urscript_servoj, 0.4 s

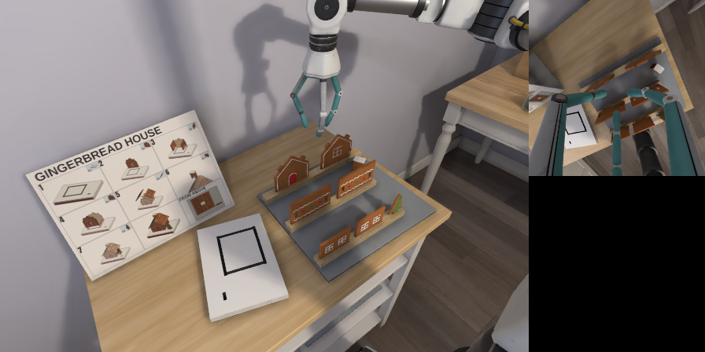R joints 88 49 -80 90 -91 96 22, 549 -210 227, 1 3 -100, -95 -32 -2, 46, tips 0 -29 200, 26 15 200, -26 15 200. Torso joints 440. Base. Camera 124 320 691, 57 -45 -68, -68 -73 -9
servoj([1.5305, 0.8516, -1.3969, 1.5761, -1.5920, 1.6809, 0.3898])
rq_move(188)
set_thumb([0.000, -0.029, 0.200])
set_index([0.026, 0.015, 0.200])
set_middle([-0.026, 0.015, 0.200])
set_torso([0.440])
set_base([0.000, 0.000, 0.0000])

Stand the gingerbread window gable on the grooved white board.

servoj([1.5378, 0.7987, -1.4818, 1.5551, -1.7397, 1.7582, 0.7012])
set_index([0.025, 0.015, 0.200])
set_middle([-0.026, 0.014, 0.200])
